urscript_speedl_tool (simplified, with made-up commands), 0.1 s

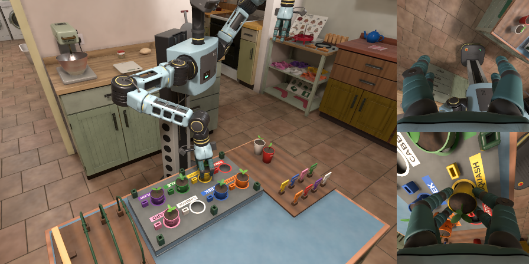R 32 677 714, 11 99 -8, -22 10 97, 31, tips 19 -24 131, 19 24 131, -19 23 131, -19 -23 131. L 409 288 1256, 0 100 0, -46 0 -89, 112, tips 19 66 131, 19 -66 131, -19 -66 131, -19 66 131. Base. Camera 753, 0 57 82, 100 -1 0

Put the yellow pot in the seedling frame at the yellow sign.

right: speedl(in_tool([0.002, 0.001, 0.008, 0.00, 0.00, 0.00]), a=5)
right: rq_move(217)
right: set_thumb([0.000, 0.000, 0.000])
right: set_index([0.000, 0.000, 0.000])
right: set_middle([0.000, 0.000, 0.000])
right: set_ring([0.000, 0.000, 0.000])
left: speedl(in_tool([0.000, 0.000, 0.000, 0.00, 0.00, 0.00]), a=5)
left: rq_move(0)
left: set_thumb([0.000, 0.000, 0.000])
left: set_index([0.000, 0.000, 0.000])
left: set_middle([0.000, 0.000, 0.000])
left: set_ring([0.000, 0.000, 0.000])
set_base([0.000, 0.000, 0.00])
